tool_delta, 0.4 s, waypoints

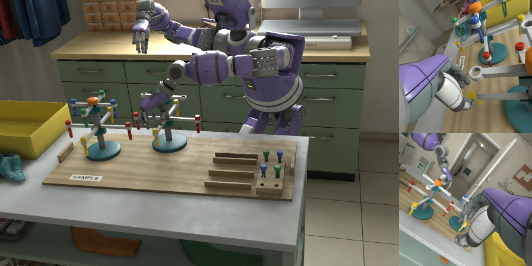R -296 628 1921, -6 93 -37, -16 -38 -91, 46, tips 15 16 124, 24 77 125, 6 77 125, -10 40 66. L -230 763 1491, -1 100 6, 98 0 19, 32, tips 15 -23 124, 23 -70 125, 6 -71 125, -10 -40 66. Base. Camera 934, -4 48 88, 100 9 0

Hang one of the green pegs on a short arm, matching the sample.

R500500500501500500501t500500500i500500500m500500500r500500500 L498506496500500500497t500497500i500502500m500503500r500500500 B500499501
